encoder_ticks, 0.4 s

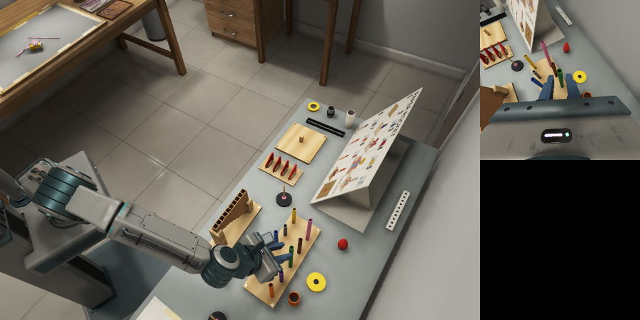R joints 71 49 16 72 42 41 93, 517 -566 947, 72 -5 -69, -7 -100 0, 24. Torso joints 474. Base. Camera 336 -794 1785, 25 52 -81, 82 -56 -11
2856,2610,2232,2871,2523,2514,3106,24,474,0,0,2048

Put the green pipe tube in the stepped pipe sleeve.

2832,2647,2228,2839,2522,2500,3112,24,474,0,0,2048
